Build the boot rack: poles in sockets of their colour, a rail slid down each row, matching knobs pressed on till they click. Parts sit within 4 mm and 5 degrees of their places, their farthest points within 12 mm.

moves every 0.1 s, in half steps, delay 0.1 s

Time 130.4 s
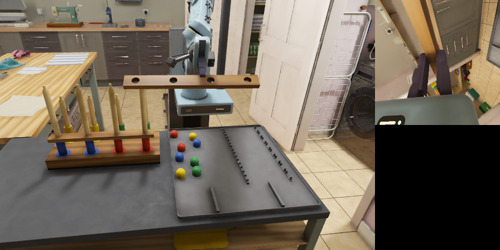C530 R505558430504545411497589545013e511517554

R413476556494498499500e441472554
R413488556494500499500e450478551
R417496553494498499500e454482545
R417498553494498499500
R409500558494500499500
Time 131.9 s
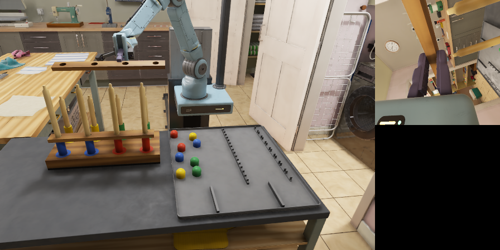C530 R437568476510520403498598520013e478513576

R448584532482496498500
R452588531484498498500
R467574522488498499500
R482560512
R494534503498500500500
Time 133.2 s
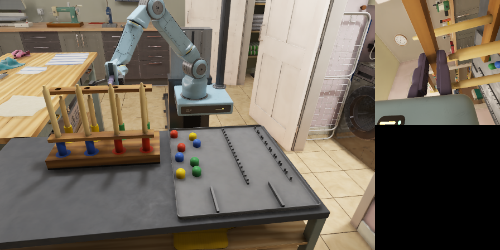C530 R427590483512508401499600507013e459525570

hold
hold
R500510500496500500500
R500520500492500501500
R498524500492500501500
R498520500
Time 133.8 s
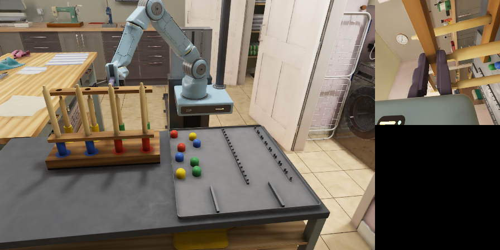C530 R427593483512504401499600504013e456528569

R500518498
R502520498
R502520498
R500518500
R500520500
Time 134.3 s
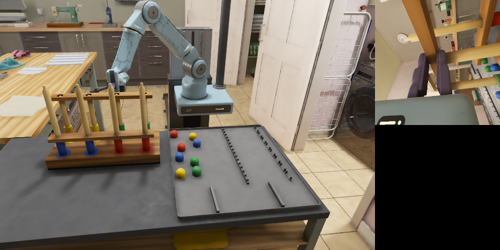C530 R427598482512503401499600503013e453531567

R500520500
R498512500
hold
hold
hold
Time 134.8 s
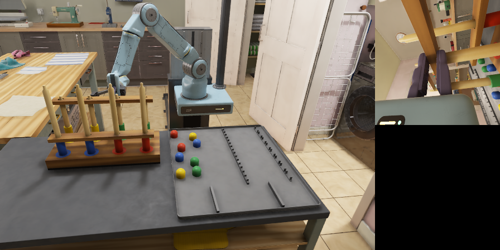C530 R427601482512503401499600503013e452533566

R500516500
R500536500
R500556500
R500566502
R500574500
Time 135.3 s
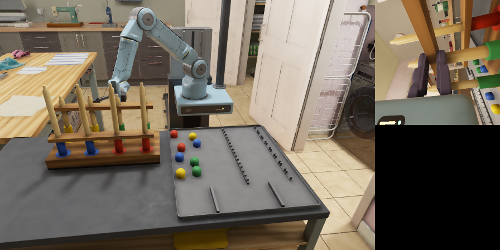C530 R427612483512503401499600503013e447540563

R498570500
R500554500
R500538500
R502526500
R500522500
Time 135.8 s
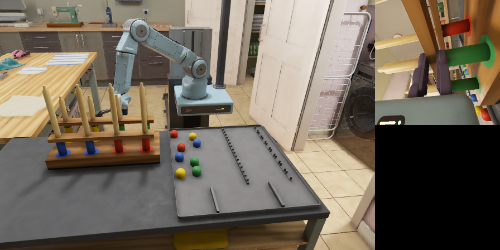C530 R427626483512503401499600503013e441550559

R500510500
hold
R500504500502500500500
hold
R500504500502500500517
R500502500
hold
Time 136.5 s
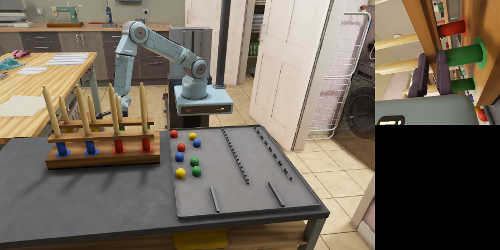C530 R427627482512503401499600503018e440551558

R500498500500500500500
R500502504500500500517
R501498526502500500500
R507490547506502503500
R527468543515506506500
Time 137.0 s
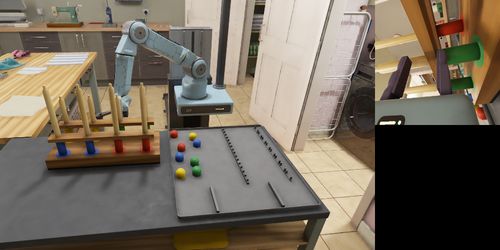C530 R427627486512504401499600504047e441548561

R551448526527512507500
R565438516533514508500
R561440513535514508500
R557444513536516506500
R557444513536516504500
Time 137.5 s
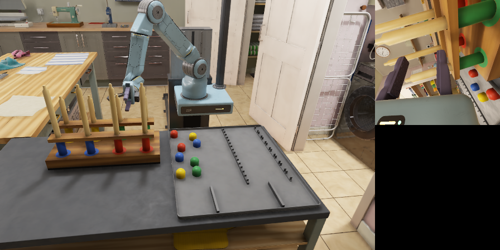C530 R441613493499531405495595531047e470521566

R553450512536514504500
R553452510536514504500
R554460504536516504500
R550468500536514504500
R545478495532512504500
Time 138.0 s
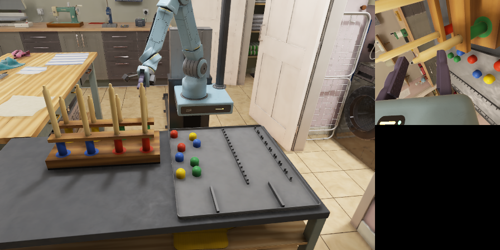C530 R456600495485560421498580561047e495508580

R535486492528512503500
R531492490526510503500
R523496489522508503500
R515500490516506502500
R517502490516506502500
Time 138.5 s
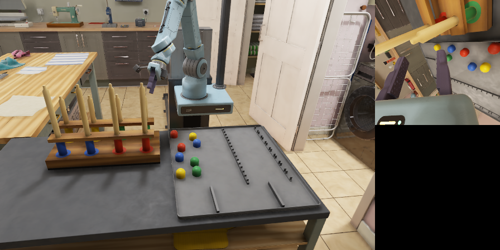C530 R464597492476575439501563577047e494507583

R523500489516506502500
R524506483520506502500
R530514469528508501500
R535524458534512502500
R536530454538512502500
